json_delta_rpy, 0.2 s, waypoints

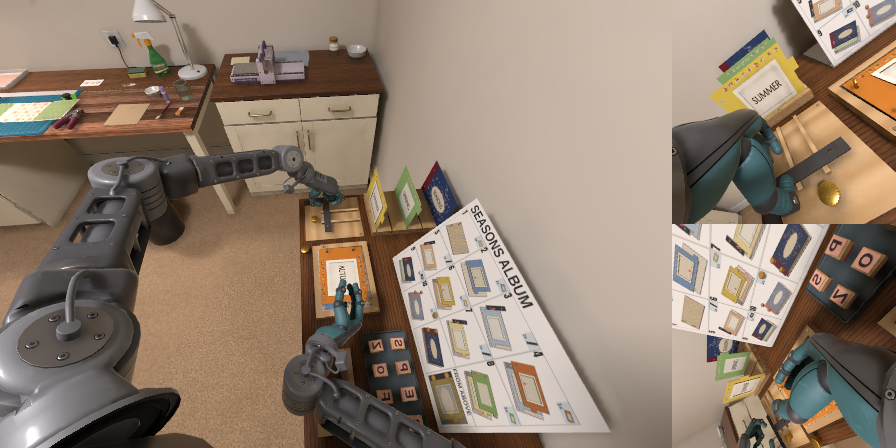R 383 203 110, 70 70 9, 47 -38 -80, 21, tips 14 29 124, 24 64 125, 6 65 125, -10 40 66. L 554 479 22, -1 0 -100, -80 60 1, 19, tips 17 -23 106, 17 -71 108, 6 -44 74, -10 -40 66. Base. Head 48 55. Camera 209 54 686, 39 43 -82, 74 -67 0

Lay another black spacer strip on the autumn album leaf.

{"right": {"position": {"x": 16.5, "y": -2.4, "z": 13.0}, "rotation": {"roll": -0.6, "pitch": -12.1, "yaw": 4.7}, "grip": 0.22, "thumb": {"thumb_x": 0.2, "thumb_y": -0.1, "thumb_z": 0.0}, "index": {"index_x": 0.0, "index_y": 0.1, "index_z": 0.0}, "middle": {"middle_x": 0.0, "middle_y": 0.4, "middle_z": 0.0}, "ring": {"ring_x": 0.0, "ring_y": 0.0, "ring_z": 0.1}}, "left": {"position": {"x": -0.1, "y": 0.0, "z": 0.0}, "thumb": {"thumb_x": 0.3, "thumb_y": 0.2, "thumb_z": 0.5}, "index": {"index_x": -0.2, "index_y": -0.1, "index_z": 0.0}, "middle": {"middle_x": -0.8, "middle_y": -0.1, "middle_z": 0.1}, "ring": {"ring_x": 0.0, "ring_y": -0.5, "ring_z": -0.1}}}
